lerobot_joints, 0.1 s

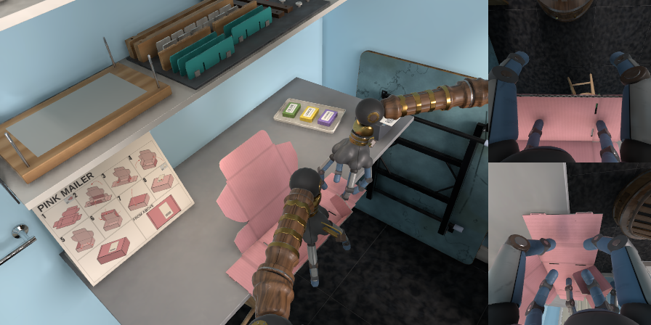R joints 57 72 -97 101 79 -69 -87, 696 -215 948, 12 32 -94, -66 73 17, 81, tips 0 -50 179, 49 0 179, 0 50 179, -50 0 179. L joints 29 65 -91 97 66 -92 21, 644 29 921, -2 -1 -100, -68 73 1, 194, tips 0 109 179, 110 0 179, -1 -105 181, -107 -2 180. Torso joints 418. Base. Camera 219 594 1940, 56 -48 -67, -73 -67 -13
{"right_j1.pos": 56.9, "right_j2.pos": 72.0, "right_j3.pos": -97.2, "right_j4.pos": 101.1, "right_j5.pos": 79.5, "right_j6.pos": -68.5, "right_j7.pos": -86.6, "right_grip.pos": 41, "right_thumb_x.pos": 0.0, "right_thumb_y.pos": -50.0, "right_thumb_z.pos": 179.2, "right_index_x.pos": 49.4, "right_index_y.pos": 0.0, "right_index_z.pos": 178.7, "right_middle_x.pos": -0.1, "right_middle_y.pos": 50.2, "right_middle_z.pos": 179.5, "right_ring_x.pos": -49.7, "right_ring_y.pos": 0.3, "right_ring_z.pos": 179.2, "left_j1.pos": 28.7, "left_j2.pos": 65.0, "left_j3.pos": -90.7, "left_j4.pos": 96.8, "left_j5.pos": 65.9, "left_j6.pos": -92.2, "left_j7.pos": 21.0, "left_grip.pos": 99, "left_thumb_x.pos": 0.0, "left_thumb_y.pos": 109.2, "left_thumb_z.pos": 179.0, "left_index_x.pos": 110.0, "left_index_y.pos": 0.1, "left_index_z.pos": 178.7, "left_middle_x.pos": -1.1, "left_middle_y.pos": -104.8, "left_middle_z.pos": 180.9, "left_ring_x.pos": -107.0, "left_ring_y.pos": -1.8, "left_ring_z.pos": 179.8, "t1.pos": 417.7, "forward.pos": 0.0, "left.pos": 0.0, "turn_left.pos": 0.0}

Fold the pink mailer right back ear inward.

{"right_j1.pos": 56.9, "right_j2.pos": 72.0, "right_j3.pos": -97.1, "right_j4.pos": 100.9, "right_j5.pos": 79.7, "right_j6.pos": -68.6, "right_j7.pos": -86.8, "right_grip.pos": 41, "right_thumb_x.pos": 0.0, "right_thumb_y.pos": -50.0, "right_thumb_z.pos": 179.3, "right_index_x.pos": 49.8, "right_index_y.pos": 0.0, "right_index_z.pos": 178.9, "right_middle_x.pos": -0.7, "right_middle_y.pos": 50.7, "right_middle_z.pos": 179.6, "right_ring_x.pos": -50.0, "right_ring_y.pos": 0.3, "right_ring_z.pos": 179.2, "left_j1.pos": 25.9, "left_j2.pos": 64.9, "left_j3.pos": -90.6, "left_j4.pos": 91.3, "left_j5.pos": 69.4, "left_j6.pos": -94.5, "left_j7.pos": 19.1, "left_grip.pos": 92, "left_thumb_x.pos": 0.0, "left_thumb_y.pos": 109.7, "left_thumb_z.pos": 178.3, "left_index_x.pos": 109.4, "left_index_y.pos": -0.8, "left_index_z.pos": 178.7, "left_middle_x.pos": -0.1, "left_middle_y.pos": -91.8, "left_middle_z.pos": 184.9, "left_ring_x.pos": -104.0, "left_ring_y.pos": 1.2, "left_ring_z.pos": 180.8, "t1.pos": 416.5, "forward.pos": 0.0, "left.pos": 0.0, "turn_left.pos": 0.0}
